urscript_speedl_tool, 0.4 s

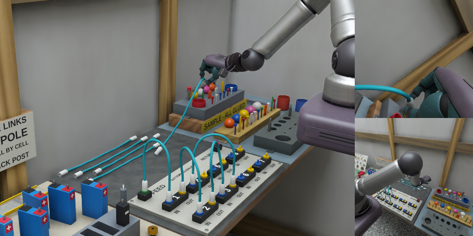R 116 459 1667, -25 81 52, -68 -53 50, 4, tips 15 33 124, 17 58 126, 7 45 63, -10 43 56, -22 42 51. Base. Camera 714, 1 35 94, 100 -3 0

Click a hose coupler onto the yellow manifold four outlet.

speedl(in_tool([0.128, -0.187, -0.033, 0.09, 0.51, 0.03]), a=5)
rq_move(255)
set_thumb([0.000, 0.000, 0.000])
set_index([-0.002, 0.003, 0.002])
set_middle([0.000, 0.000, 0.000])
set_ring([0.000, 0.000, 0.000])
set_little([0.000, 0.000, 0.000])
set_base([0.000, 0.000, 0.000])
